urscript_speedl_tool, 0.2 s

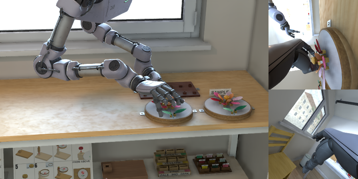R 140 713 1448, 52 71 -47, 50 -70 -51, 96, tips 15 -12 123, 26 105 124, 5 106 125, -16 106 122, -40 102 103. L 167 863 1857, 79 52 -33, 28 16 95, 15, tips 15 -25 124, 22 -66 126, 5 -45 63, -12 -43 56, -28 -40 51. Base. Camera 930, 1 41 91, 100 -2 0

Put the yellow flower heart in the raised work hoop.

speedl(in_tool([0.000, 0.000, 0.000, 0.00, 0.00, 0.00]), a=5) # right
rq_move(0) # right
set_thumb([0.000, 0.000, 0.000]) # right
set_index([0.000, 0.000, 0.000]) # right
set_middle([0.000, 0.000, 0.000]) # right
set_ring([0.000, 0.000, 0.000]) # right
set_little([0.000, 0.000, 0.000]) # right
speedl(in_tool([-0.034, -0.004, -0.022, -0.01, 0.03, 0.00]), a=5) # left
rq_move(208) # left
set_thumb([0.001, 0.023, 0.001]) # left
set_index([0.001, -0.019, 0.002]) # left
set_middle([0.000, 0.000, 0.000]) # left
set_ring([0.000, 0.000, 0.000]) # left
set_little([0.000, 0.000, 0.000]) # left
set_base([0.000, 0.000, 0.00])
